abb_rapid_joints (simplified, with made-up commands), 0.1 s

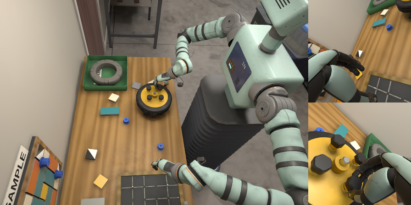R joints 37 39 -62 127 60 -128 134, 361 -116 1005, -1 1 -100, 97 -22 -1, 20, tips 9 23 104, 21 56 105, 6 56 105. L joints 10 89 -18 113 106 -53 3, 399 377 1103, 0 0 -100, -83 56 1, 47, tips 13 -9 105, 20 -69 106, 6 -69 105. Torso joints 408. Base. Camera 522 587 1898, -11 -55 -83, -99 6 9
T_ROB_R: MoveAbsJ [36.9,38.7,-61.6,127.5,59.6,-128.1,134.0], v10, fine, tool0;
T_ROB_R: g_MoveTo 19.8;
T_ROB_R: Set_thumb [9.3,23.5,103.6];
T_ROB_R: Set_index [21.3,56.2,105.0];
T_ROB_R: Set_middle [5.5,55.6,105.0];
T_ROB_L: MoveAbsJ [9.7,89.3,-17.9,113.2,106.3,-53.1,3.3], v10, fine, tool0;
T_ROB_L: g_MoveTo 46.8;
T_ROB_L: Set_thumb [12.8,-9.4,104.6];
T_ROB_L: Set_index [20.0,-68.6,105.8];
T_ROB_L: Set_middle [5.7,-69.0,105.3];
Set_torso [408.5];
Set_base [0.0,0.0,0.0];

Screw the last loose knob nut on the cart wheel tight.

T_ROB_R: MoveAbsJ [33.8,32.5,-58.1,125.2,65.9,-144.5,148.2], v300, fine, tool0;
T_ROB_R: g_MoveTo 4.3;
T_ROB_R: Set_thumb [17.3,43.4,97.7];
T_ROB_R: Set_index [18.3,47.3,102.0];
T_ROB_R: Set_middle [5.0,44.8,100.9];
T_ROB_L: g_MoveTo 46.9;
T_ROB_L: Set_thumb [12.9,-9.5,104.6];
T_ROB_L: Set_index [20.0,-68.4,105.8];
T_ROB_L: Set_middle [5.4,-68.3,105.1];
Set_base [0.0,0.1,0.0];
